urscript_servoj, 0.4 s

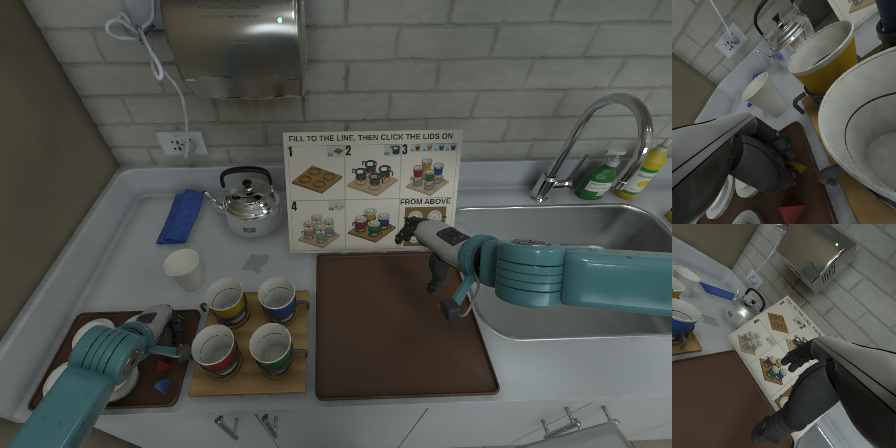R joints 44 69 -75 133 8 -55 74, 409 -231 202, 26 6 -97, 95 20 26, 88, tips 15 -5 124, 24 98 125, 6 98 125. L joints 6 24 -23 95 6 -57 32, 444 249 21, 0 0 -100, -100 -7 0, 10, tips 15 -32 125, 24 -57 126, 6 -57 125. Torso joints 519. Base. Head -12 47. Camera 97 -17 676, 67 -14 -73, -21 -98 0
servoj([0.7729, 1.2028, -1.3105, 2.3162, 0.1365, -0.9515, 1.2901]) # right
rq_move(22) # right
set_thumb([0.015, -0.005, 0.124]) # right
set_index([0.024, 0.098, 0.125]) # right
set_middle([0.006, 0.098, 0.125]) # right
servoj([0.1080, 0.4258, -0.4036, 1.6515, 0.1008, -0.9971, 0.5652]) # left
rq_move(228) # left
set_thumb([0.015, -0.032, 0.125]) # left
set_index([0.024, -0.057, 0.126]) # left
set_middle([0.006, -0.057, 0.125]) # left
set_torso([0.519])
set_base([0.000, 0.000, 0.0000])
set_head([-0.2097, 0.8202])

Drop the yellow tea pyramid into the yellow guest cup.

servoj([0.7721, 1.2027, -1.3107, 2.3157, 0.1353, -0.9510, 1.2906]) # right
servoj([0.1146, 0.4444, -0.3999, 1.7253, 0.1191, -1.0699, 0.5692]) # left
rq_move(255) # left
set_thumb([0.016, -0.037, 0.123]) # left
set_index([0.023, -0.051, 0.125]) # left
set_middle([0.006, -0.054, 0.124]) # left
set_head([-0.2095, 0.8189])
